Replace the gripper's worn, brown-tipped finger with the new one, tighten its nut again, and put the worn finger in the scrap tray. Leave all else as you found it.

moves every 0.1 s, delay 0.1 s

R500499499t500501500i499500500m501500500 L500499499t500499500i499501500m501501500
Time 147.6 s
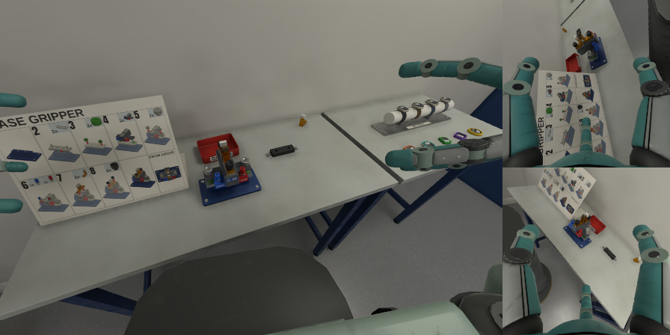C546 R552537304427548550562513578142t500418647i571541647m429541647e636564287 L412548301565556552549523416142t500582647i571459647m429459647e357550212

Rt500509500i492496500m508496500 Lt500491500i492505500m508505500
Rt500512500i490494500m510494500 Lt500488500i490506500m510506500
Rt500511500i491494500m509494500 Lt500489500i490506500m510506500
Rt500508499i491495499m509495499 L501498499t500492500i491505500m509505500
Rt500506500i491495500m509495500 Lt500494500i490505500m510505500
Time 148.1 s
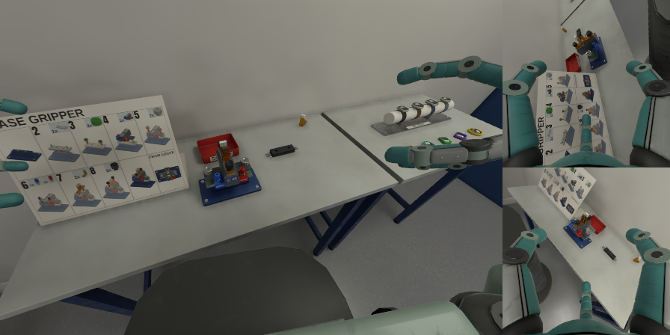C546 R552537304427548550562513578126t500429647i561535647m439535647e636564287 L412548301565556552549522416126t500571647i561465647m439465647e357550212

Rt500505500i491495500m509495500 Lt500495500i490505500m510505500
Rt500506500i490494500m510494500 Lt500495500i490505500m510505500
Rt500507500i490494500m510494500 Lt500493500i490506500m510506500
Rt500508500i490494500m510494500 Lt500492500i490506500m510506500
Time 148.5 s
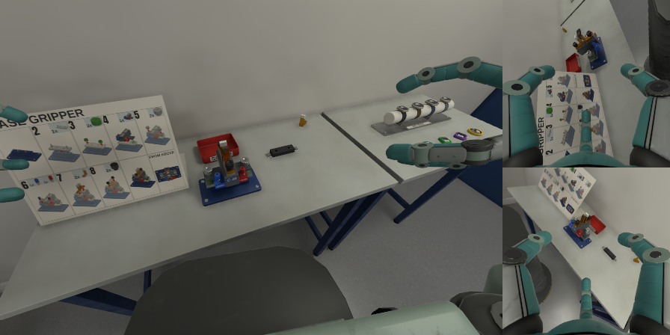C546 R552537304427548550562513578105t500436647i551530647m449530647e636564287 L413547301565556552549522416104t500564647i550471647m450471647e357550212

Rt500508500i490494500m510494500 Lt500492500i490506500m510506500
Rt500508500i490494500m510494500 Lt500492500i490506500m510506500
Rt500508500i490494500m510494500 Lt500492500i490506500m510506500
Rt500508500i489494500m511494500 Lt500491500i490506500m510506500
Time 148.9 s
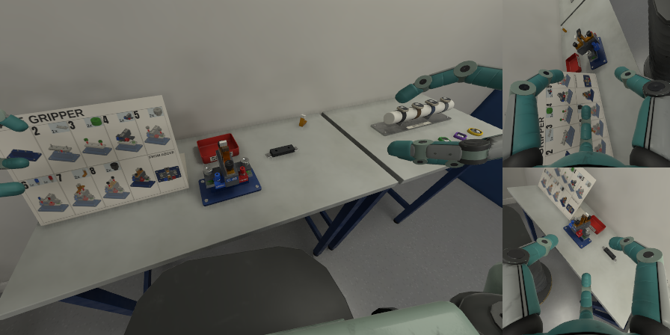C546 R552537304428548550562513577081t500446647i539523647m461523647e636564287 L413547301565556552549523416080t500554647i539477647m461477647e357550212

Rt500511500i489494500m511494500 Lt500490500i489506500m511506500
Rt500512500i489494500m511494500 Lt500488500i489507500m511507500
Rt500512500i491494500m509494500 Lt500488500i491506500m509506500
Rt500512500i495497500m505497500 Lt500487500i495503500m505503500
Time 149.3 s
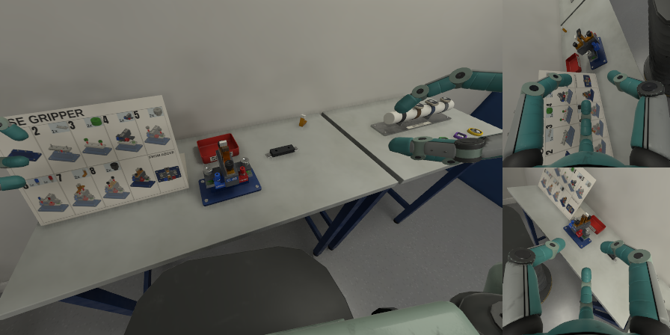C546 R552537304428548550562513577058t500456647i529517647m471517647e636564287 L413547301565556552549523416058t500544647i529483647m471483647e357550212

Rt500512500i496498500m504498500 Lt500487500i497502500m503502500
Rt500501499i497498499m503498499 Lt500494498i491505497m509505497
Rt500513495i481489491m519489491 Lt500479491i472516484m528516484
Rt500505500i499500500m501500500 Lt500494498i493504497m507504497
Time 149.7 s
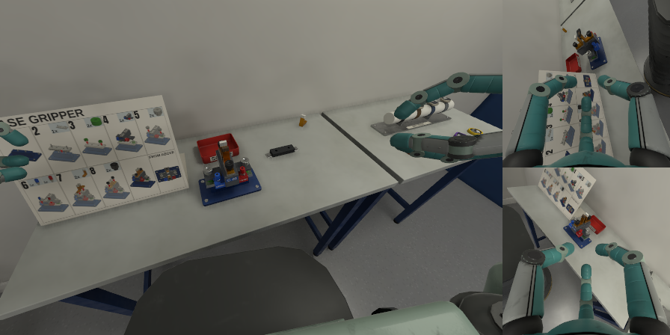C546 R552537304427548550562513578036t500471647i521512647m479512647e636564287 L413547301565556552549523416034t500528647i521488647m479488647e357550212

Rt500514495i485492492m515492492 Lt500482493i483510489m517510489
Rt500525487i475485480m525485480 Lt500507505i515491507m485491507
Rt500498502i508504503m492504503
Ri515509507m485509507
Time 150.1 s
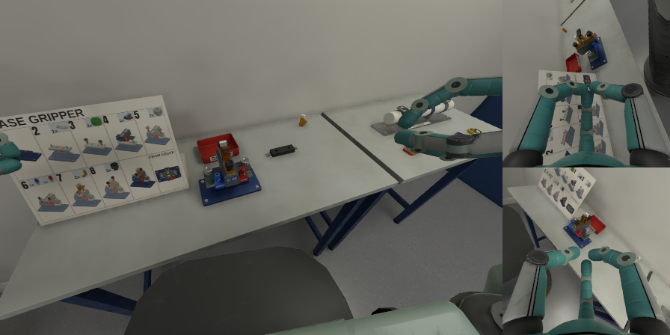C546 R552537304427548550562513578013t500481643i510506642m490506642e636564287 L413547301565556552549523416002t500514641i506498639m494498639e357550212

Li507495503
Lm498498501
hold
hold
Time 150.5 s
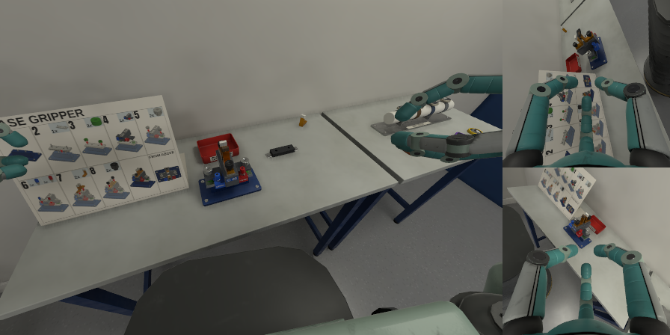C546 R552537304427548550562513578030t500477647i520511646m480511646e636564287 L413547301565556552549523416031t500524647i521488647m479489646e357550212

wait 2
R501498498
L501498498
R501498498
hold
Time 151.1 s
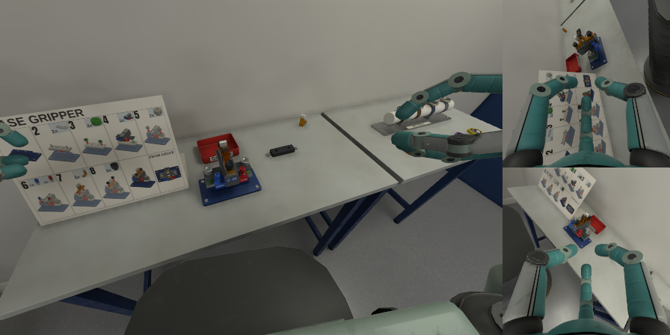C546 R552537304428548550562513577032t500476647i521512646m479512646e636564287 L413547301565556552549522416032t500524647i521488647m479488647e357550212

R501499498
L500499498
hold
B500499501
B500493508
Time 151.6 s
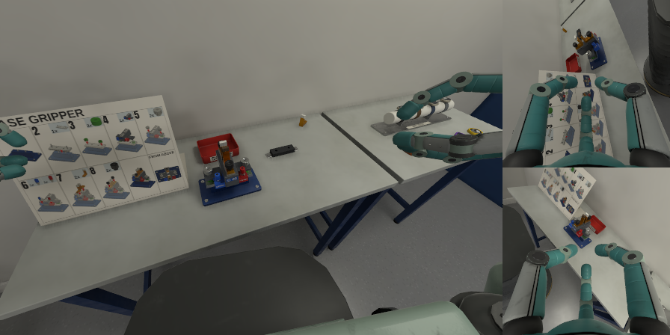C546 R552537304428548550562513577032t500476647i521512646m479512646e636564287 L413547301565556552549523416032t500524647i521488647m479488647e357550212

B500482519
B500469533
B500457545
B500447555
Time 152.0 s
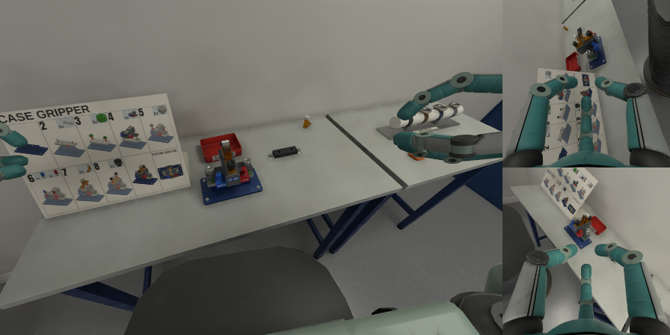C546 R553536304428548550562513577032t500476647i521512646m479512646e638564287 L413548301565555552549522416032t500524647i521488647m479488647e359550213

B501440563
B502435569
B503433571
B502434570
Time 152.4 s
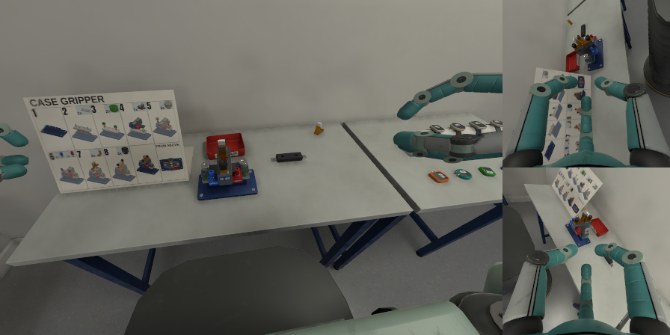C546 R552537304427547550562513577032t500476647i521512646m479512646e636564287 L413547301565556552549523416032t500524647i521488647m479488647e357550213

R500499500 B502437566
B501443561
B501451552
B500461541
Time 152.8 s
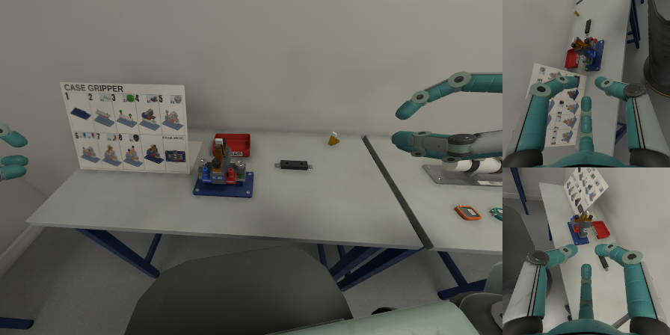C546 R552537304427547550562513578032t500476647i521512646m479512646e635564287 L412547301564556552549523416032t500524647i521488647m479488647e356550212

B500473529
B500486516
hold
hold
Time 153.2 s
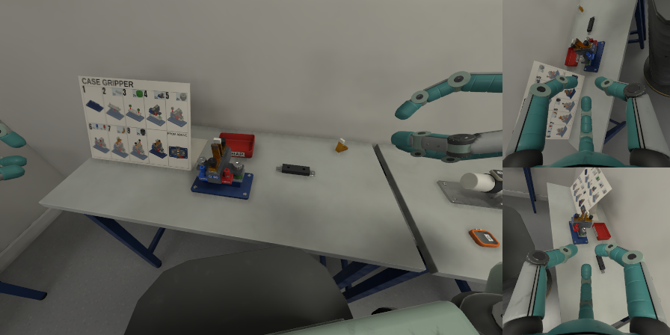C547 R551537304427547550562513578032t500476647i521512646m479512646e634563286 L412547301564556552549523416032t500524647i521488647m479488647e355550211

hold
hold
hold
hold
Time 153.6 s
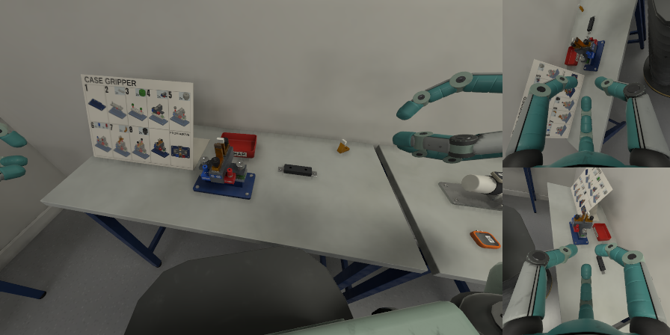C546 R552537304428548550562513577032t500476647i521512646m479512646e637564287 L413547301565556552549522416032t500524647i521488647m479488647e358550212

hold
hold
R499499499499500500500
R495500503495500503500 L499501502501500502500
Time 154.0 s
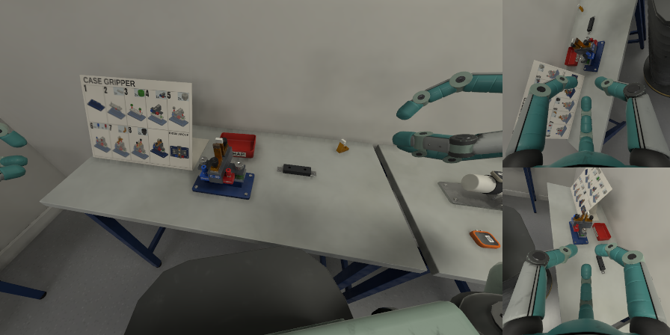C547 R552537304427548550562513578032t500476647i521512646m479512646e636564287 L413547301565556552549523416032t500524647i521488647m479488647e357550212

R491502507490500507500 L500502507501499505500
R483505514482500511500 L500505512502499508500
R476508520475501513500 L500507516502499511500
R470510524469501512500e481507531 L499510519503499514500
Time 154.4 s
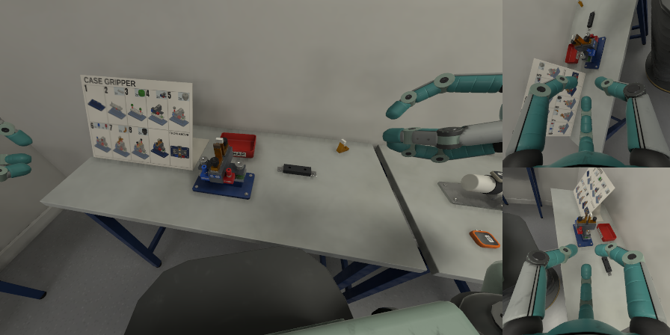C546 R549538306424548544560526575032t500476647i521512646m479512646e634565290 L412548303561558553548526416032t500524647i521488647m479488647e357550215

R466511525467501510500e475507538 L499510522503499516500
R462512526466502507500e469506544 L499511525503498518500
R459513526466503504500e463503546 L499512526503498519500
R456515526465504500500 L499513527502499520500
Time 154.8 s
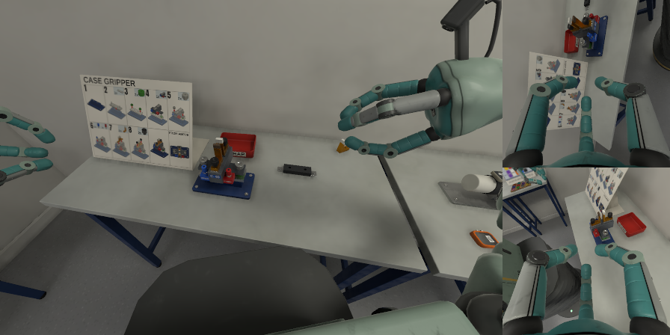C547 R537542315418552525556561557032t500476647i521512646m479512646e626567302 L411553311549567556543537418032t500524647i521488647m479488647e356550225

R454516525466504496500 L499513526502499520500
R451517524467506491500 L500512527501499520500
R450519523469508487500 L500513527501499520500
R449520521471510482500 L500512527500500520500
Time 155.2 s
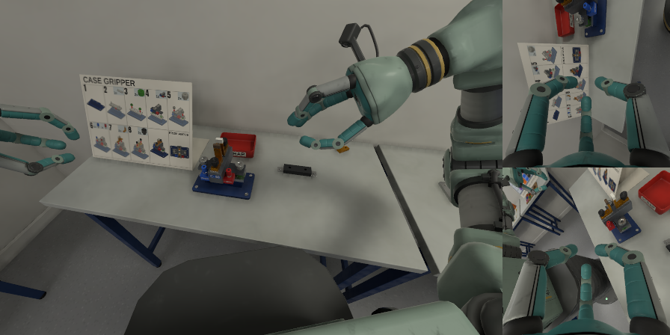C547 R520548323422562504561576523032t500476647i521512646m479512646e610566318 L410558321530576558534548419032t500524647i521488647m479488647e356550239

R449521519474512479500 L500513526500500520500
R450522517478514477500 L500513527499500520500
R452523517482516475500 L500513527499500520500
R455523516487518473500e438471520 L500512527498500520500
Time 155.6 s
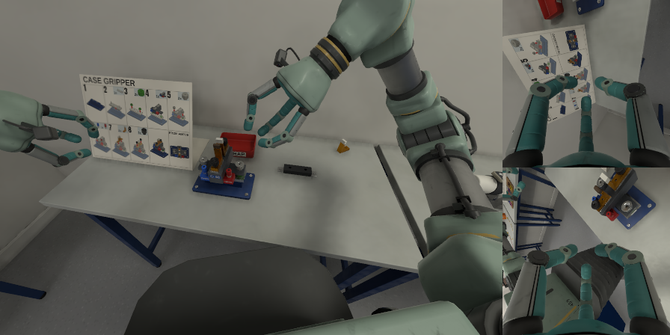C547 R502557330439579489579560489032t500476647i521512646m479512646e589558331 L409563331511581557521554419032t500524647i521488647m479488647e359548253

R457522515491519472500 L500512526498500520500e515486534
R460521514495521472500 L500512526498500518500e515484530
R463521514499522472500 L500512524498500516500e515482526
R468519513503522474500 L500510521498500510500e511485518
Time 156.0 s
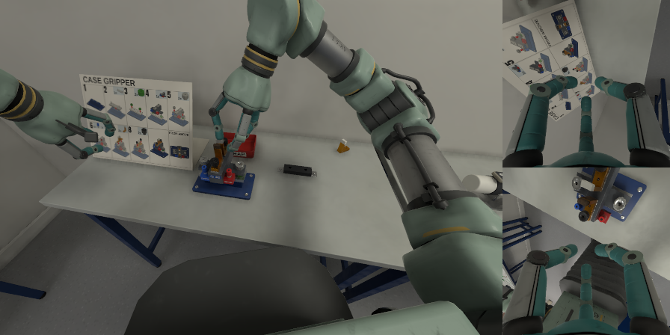C547 R486566336467593487589527463032t500476647i521512646m479512646e566546336 L408569341491583554507555417032t500524647i521488647m479488647e364543265

R472517512505520477500 L500508517e508490512
R480513510506517482500 L500505513e504494506
R486509507505512487500 L500503509e503498505
R494503503504507493500 Le502498503
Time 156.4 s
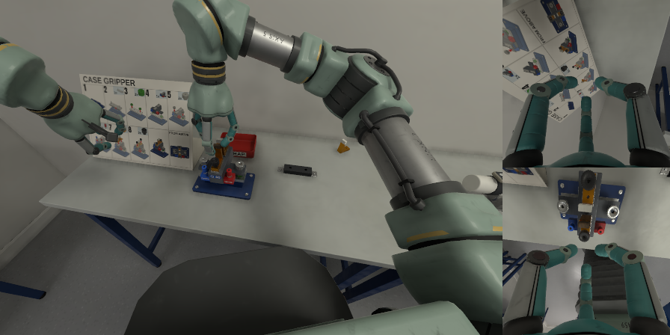C547 R476573341494600496581503442032t500476647i521512646m479512646e546536335 L407572348484583553502554416032t500524647i521488647m479488647e368539270

L502500501
hold
hold
R501499499 L501498499
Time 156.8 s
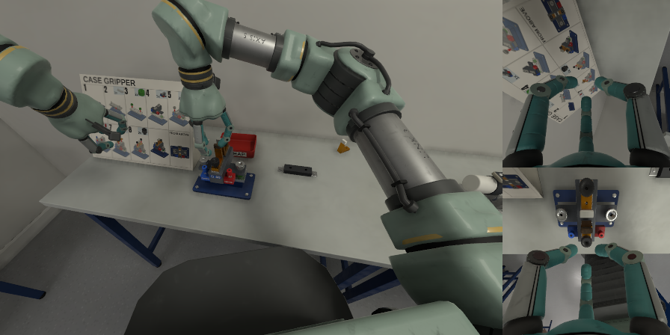C547 R475574342501600500577500437032t500476647i521512646m479512646e542534334 L407573350484583553502554416032t500524647i521488647m479488647e368538270

hold
hold
hold
hold
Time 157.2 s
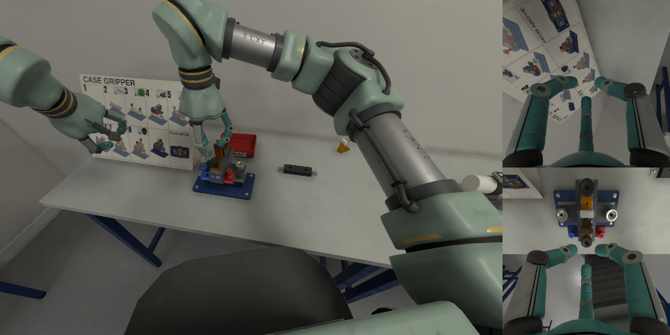C547 R475575342500600500578500437032t500476647i521512646m479512646e542534334 L407573350484583553502554416032t500524647i521488647m479488647e368538270

hold
hold
L502498499
R502498499
hold
L502498499
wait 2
R501506499500505500500t500501499
R501513499500510500500t500507497i493496497m507496497
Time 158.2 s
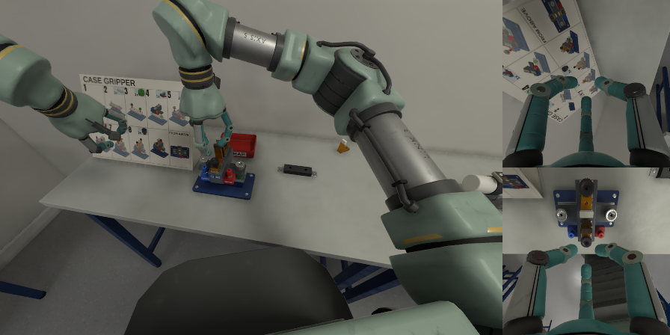C547 R475574342500600500577500437032t500476647i521512646m479512646e542534334 L408573350484583553502554416032t500524647i521488647m479488647e368538270

R502519499500514500500t500501500i499499500m501499500
R502520500500515501500t500508497i489494495m511494495
R502520500500516501500t500516493i480489489m520489489
R502519499500516501500t500498501i502501502m498502502
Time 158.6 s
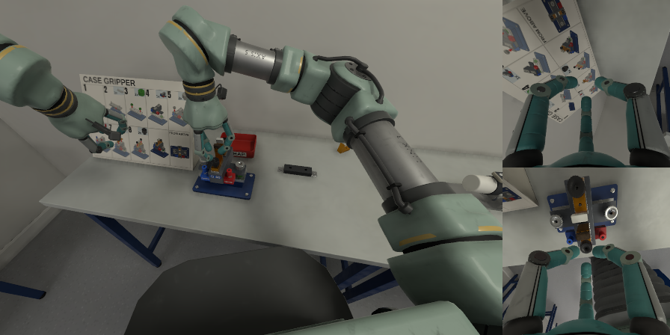C547 R475581342500600500566500425019t500482645i515508644m485508644e543539335 L408573350484583553502554416032t500524647i521488647m479488647e368538270

R501514499500516500500
R501510499500515500500t500488505
R501507499500514500500m493504503
R501508499500512500500m493502503
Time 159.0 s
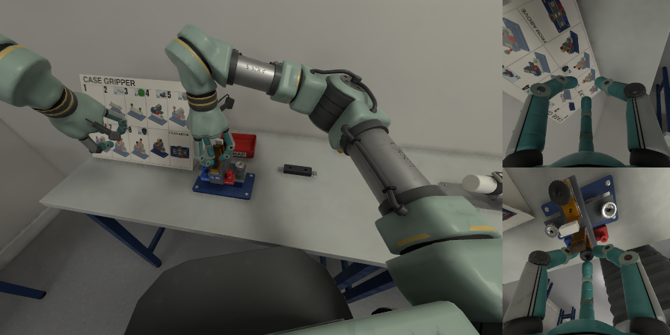C547 R475586342500600500550500413024t500479646i518510647m486511645e543545336 L408573350484583553502554416032t500524647i521488647m479488647e368538271

R501507501500508499500m492501503
R502507502500504499500i501501500m490500504
R502506502m489500505
Rm488500505
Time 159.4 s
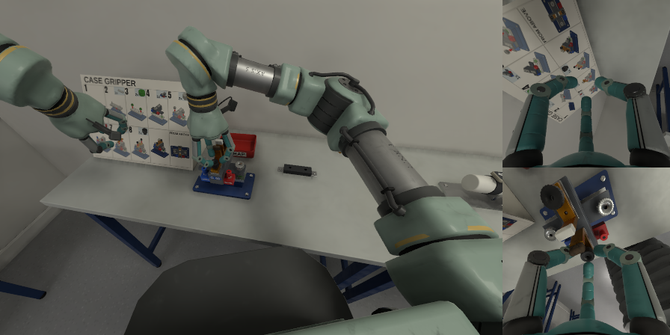C547 R475586343500600499542500409026t500477647i519511647m486512643e542546337 L408573350484583553502554416032t500524647i521488647m479488647e368538271

Rm487500506
R502507501i496498500m492498505
R502510502m496497504
R503513503501498500500m497497503
R503513504501495499500m497497503
R504513505501489499500i499499500m497497503
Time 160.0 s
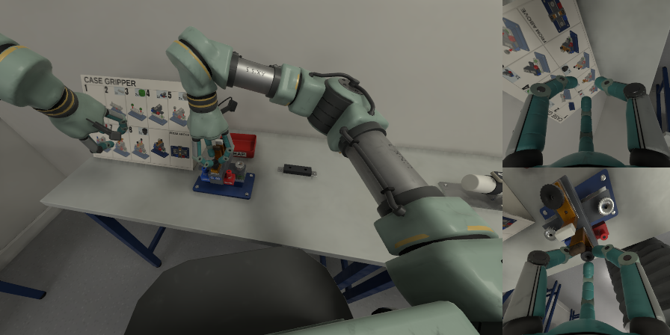C546 R475586343499600499543500410024t500477647i516510647m487512643e543546337 L408573350484583553502554416032t500524647i521488647m479488647e368538272

R503513505501471499500m497498504e501502500
R503512505501452499500t500502499i497498499m495500503e501499500
R503512504501439499500t500506498i493496496m500498501
R503512504502439499500t500508497i490494495m504498500
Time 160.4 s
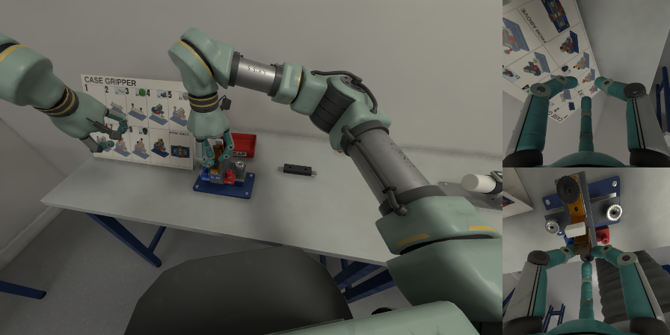C546 R475586343498600499568500427022t500478646i515509647m485509642e543545338 L408573351484583553502554416032t500524647i521488647m479488647e368538272

R503511503502457499500
R503510503502478499500t500501500i496498499m503501503
hold
hold
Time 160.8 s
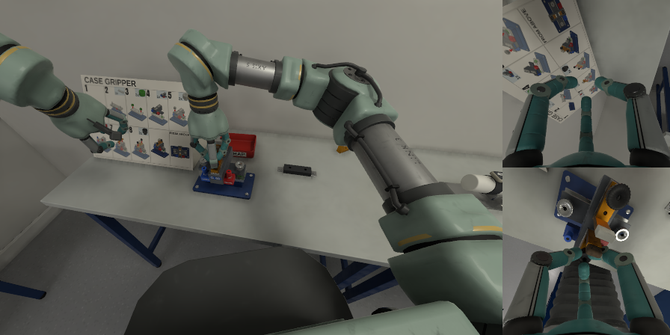C546 R475587343500600499597500475014t500484644i510505644m484505640e544541337 L408573350484583553502554416032t500524647i521488647m479488647e368538272

hold
R502512504501504500500i499499499m502501502
R501514504501512500500i500499500m501500500
R501514504501530500500t500499500i501500500m499500500
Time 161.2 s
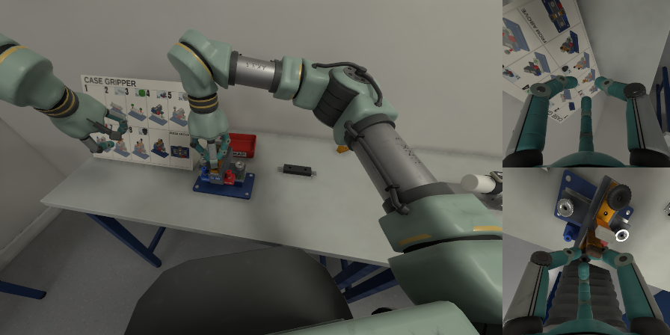C546 R475587343500600498596500473015t500483645i510505645m483505640e544541337 L407573350484583553502554416032t500524647i521488647m479488647e368538272

R501513504502547499500m500500501e497520502
R501511503501559499500e496523502
R500510503501560499500i499501500e496521501
R500509502501543499500m497497506e496517501
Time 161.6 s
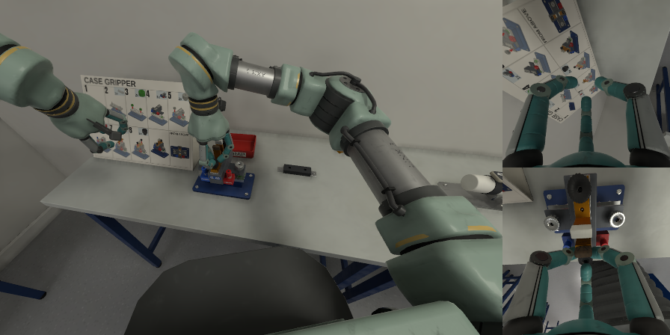C546 R475588343499600499566499425016t500482645i513506645m487508636e543545337 L407573350484583553502554416032t500524647i521488647m479488647e368538272

R500509502501522499500i497500499m495498507e497512500
Ri495500499m493498509
R501510502t500501500i493500498m490499510
Rm489499511
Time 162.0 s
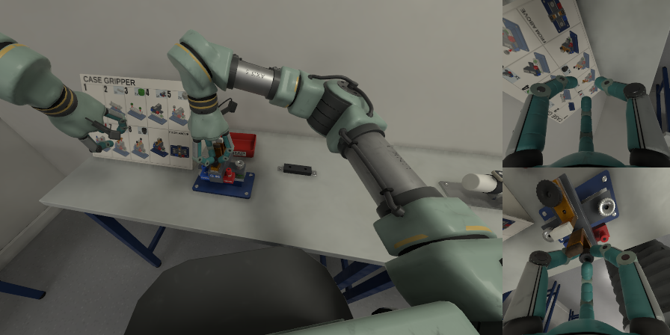C546 R475587343499600499543500410016t500481645i516506646m491507635e542547337 L407572350484583553502554416032t500524647i521488647m479488647e368537272

Rt500502501i497502499m480508513
Rt500500501i495500498m487506510
R502511503501498499500t500503499i491497496m491503508 L501500501
R502511502501495499500t500504498i489495495m495500507
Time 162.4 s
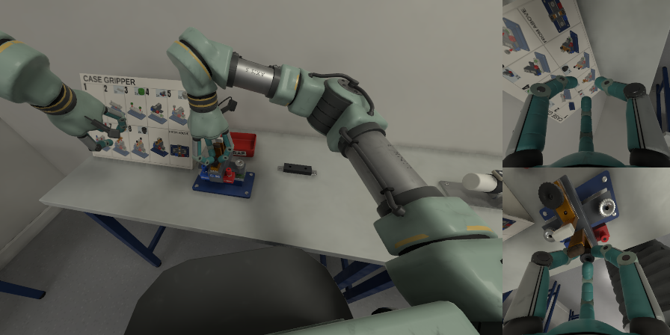C546 R474587344499600499543500410017t500482646i516508647m490509637e542547337 L407571350484583553502554416032t500524647i521488647m479488647e368537272

R502511502501489499500
R502511503500471499500t500503498
R502511503500452499500
R502511503501439499500m495502507
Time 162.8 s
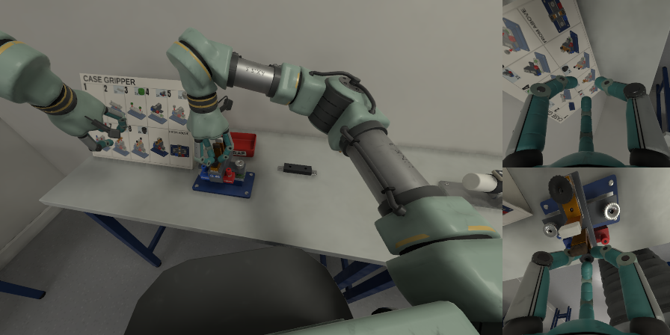C546 R474587343499600499562500422014t500484645i514508646m490507637e543546337 L407572351484583553502554416032t500524647i521488647m479488647e368537272

R502511503501438500500e502496500
R502511503501456500500e502499500
Re500505501
Rt500504499i491495496
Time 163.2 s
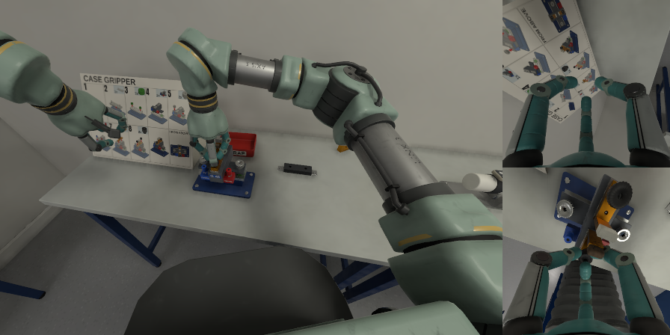C546 R475587343499600499597500475014t500483645i512507646m488505637e544541337 L407572351484583553502554416032t500524647i521488647m479488647e368537272

hold
hold
R501499500500500500500
Rt500505498m498503506
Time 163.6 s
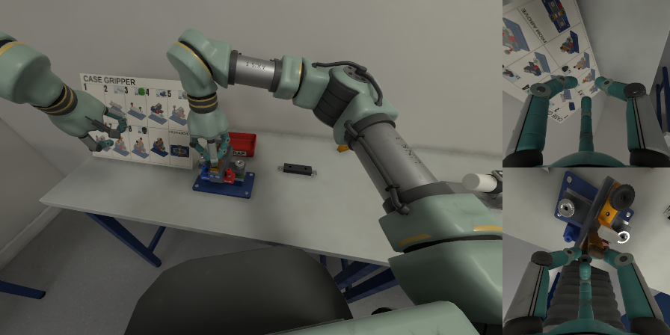C546 R475587343500600500597500476013t500483645i512507646m488505637e544541337 L407572351484583553502554416032t500524647i521488647m479488647e368538272

hold
Ri494494496m502502502
Rt500501500i495495497m501503503
R501499498500500500500t500500501i498496498m500504503
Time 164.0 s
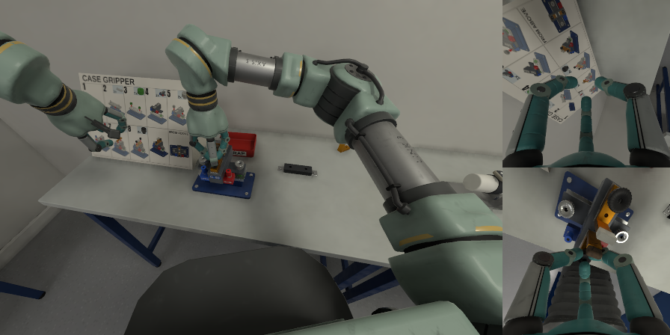C547 R475586343500600499597500476011t500486644i509507645m486505640e544540336 L408572350484583553502554416032t500524647i521488647m479488647e368537271

hold
R501499500t500501500i497496498m502503501
Ri497496499m502502501
Rt500502499
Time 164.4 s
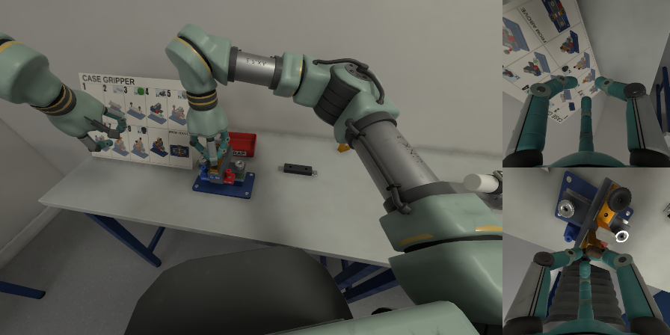C547 R475586342500600498597500475011t500485645i509507645m487505641e544540336 L408572350484583553502554416032t500524647i521488647m479488647e368537271

hold
R501499499500500500500
hold
hold
Rt500501500
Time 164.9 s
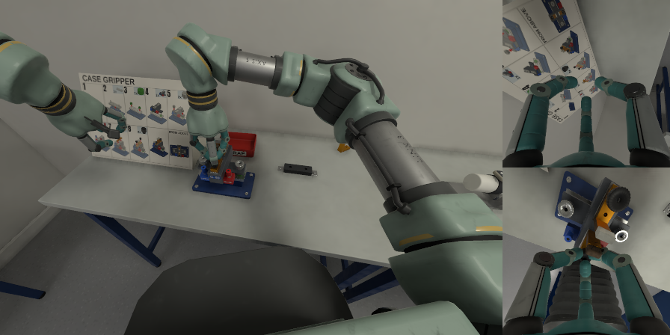C547 R475585343500600498597500475010t500486645i509507646m488505642e544540336 L408572350484583553502554416032t500524647i521488647m479488647e368537271

Rm501501501
R501503499501501500500i498498499m501501500
R501510500502504500500t500500499i500499500m499500500
R501515502502516499500t500499500i501501500m498501500
R501514503501537499500t500497500i503502500m497501501
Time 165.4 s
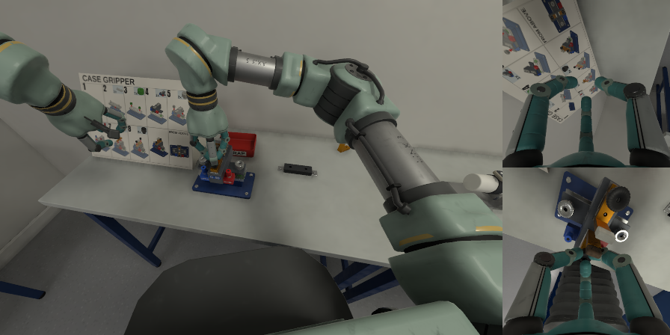C547 R475586342499600499596500473010t500486645i509507646m488506641e544540336 L408572350484583553502554416032t500524647i521488647m479488647e368537271

R501513503500554500500t500496501i503502500m496502503
R501510504500564500500t500497500e498523502
R501509503500556500500m492501507e496523502
R501509503500535500500m490501508e498516501
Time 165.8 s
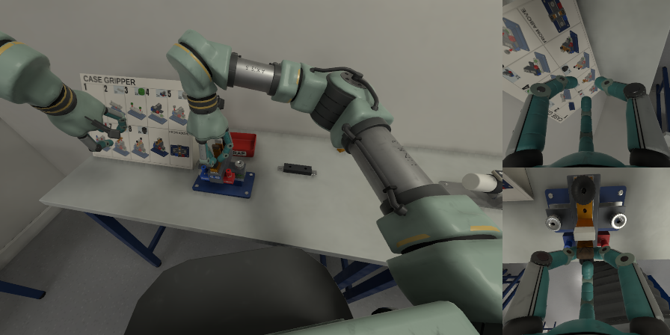C546 R475587343500600500575500434014t500482645i513508646m491507636e543544337 L407572350484583553502554416032t500524647i521488647m479488647e368538272

Rm489501510e499511501
Rt500501500m486502511
Ri498500499m484502512
R502509502i497500499m481502512
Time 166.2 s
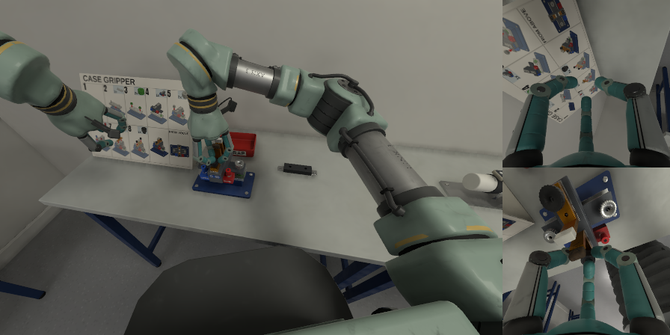C546 R474587343499600500543500410016t500481645i515509647m494509636e542547337 L407572350484583553502554416032t500524647i521488647m479488647e368538272

Rt500502501i499499499m484502512
Rt500501501m487501511
R502509502501498499500i500499500m488501510
R502510502501495499500m488501509
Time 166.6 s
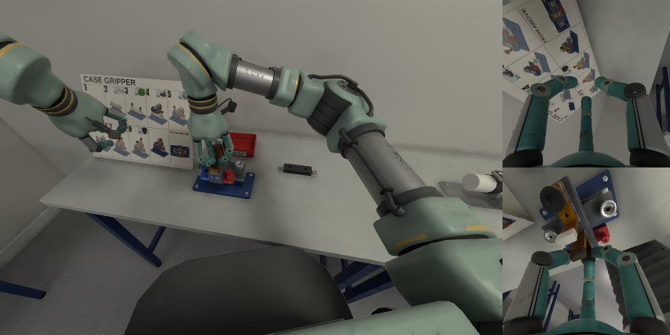C546 R474587343499600499544500410016t500482646i515509647m494509637e542547337 L407572350484583553502554416032t500524647i521488647m479488647e368538272

R503510503501483499500t500503499i496497498m487501508
R503510503500464500500t500506497i491495495m491499506
R503510503500446500500t500508497i490494495m494498506
R503510503500437500500m496497505
